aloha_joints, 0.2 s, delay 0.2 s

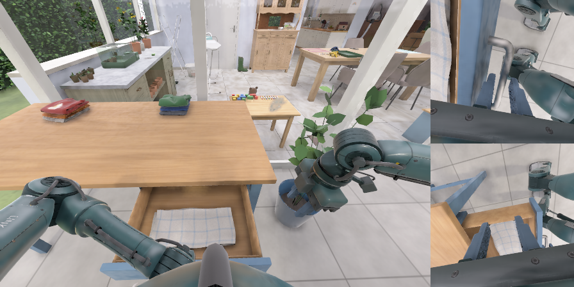R joints 88 69 -94 132 -92 76 -29, 344 -218 912, 5 17 -98, -100 -3 -6, 42. L joints 62 26 -113 134 44 -86 27, 199 72 751, 6 0 -100, -100 -2 -6, 24. Torso joints 367. Base. Head 0 39. Camera 115 0 1306, 78 0 -63, 0 -100 0
[1.080, 0.456, -1.968, 2.333, 0.775, -1.498, 0.463, 0.22, 1.542, 1.206, -1.640, 2.303, -1.610, 1.326, -0.512, 0.38, 0.367, 0.000, 0.000, 0.000, 0.001, 0.683]

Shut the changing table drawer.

[1.068, 0.451, -2.004, 2.294, 0.741, -1.458, 0.461, 0.22, 1.542, 1.206, -1.640, 2.303, -1.610, 1.326, -0.512, 0.38, 0.367, 0.000, 0.000, 0.000, 0.001, 0.684]
